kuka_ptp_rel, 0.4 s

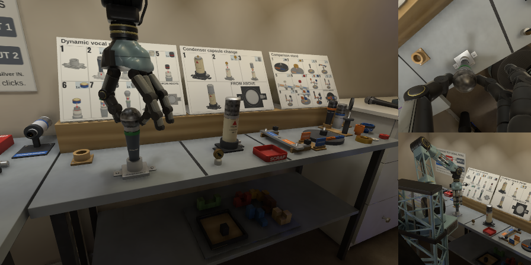R joints -51 47 -48 104 45 51 127, 693 184 163, 0 0 -100, -83 -57 0, 45, tips 0 -35 176, 30 94 176, 0 33 178, -30 95 176. Torso joints 505. Camera 208 376 293, 71 -62 -33, -65 -76 3

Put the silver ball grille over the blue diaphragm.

PTP_REL {A1 -4.02, A2 3.95, A3 -6.84, A4 0.01, A5 6.36, A6 3.91, A7 29.00}
GRIP(30.2)
